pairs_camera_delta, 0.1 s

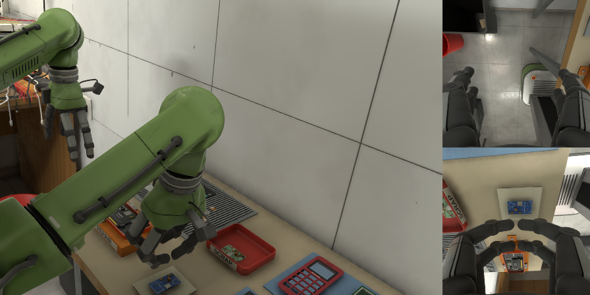R -93 170 612, -23 81 53, -76 19 -62, 4, tips 18 -10 130, 18 10 130, -18 9 130, -18 -9 130. L -358 -11 888, -10 91 40, 68 36 -65, 126, tips 18 74 147, 18 -74 147, -18 -74 147, -18 74 147. Base. Camera 1205, 10 -91 -40

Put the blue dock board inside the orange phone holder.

R: position x=+0 y=+0 z=+0 rotation rx=-0.2 ry=+0.0 rz=+0.3 grip=+1 thumb thumb_x=+0 thumb_y=+0 thumb_z=+0 index index_x=+0 index_y=+0 index_z=+0 middle middle_x=+0 middle_y=+0 middle_z=+0 ring ring_x=+0 ring_y=+0 ring_z=+0 | L: position x=+0 y=+0 z=+0 rotation rx=+0.1 ry=+0.0 rz=+0.0 | base forward=+0 left=+0 turn_left=+0.0
